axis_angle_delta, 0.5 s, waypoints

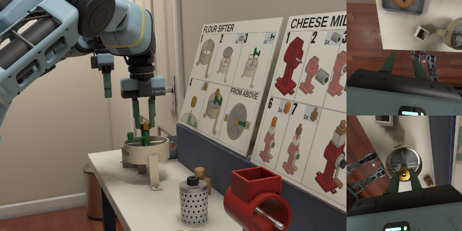R 500 72 159, 0 0 -100, 99 -11 0, 27. L 452 306 219, -1 0 -100, -20 -98 0, 46. Base. Camera 207 -1016 388, 32 93 -19, 94 -33 -5

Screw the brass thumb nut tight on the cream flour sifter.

right position: 0.0 -0.1 0.0; rotation: 0.77 0.30 0.56 0.5; gripper: 3.9
left position: 0.0 -0.1 0.0; rotation: -0.75 -0.31 -0.58 0.2
base: -0.1 0.0 0.0
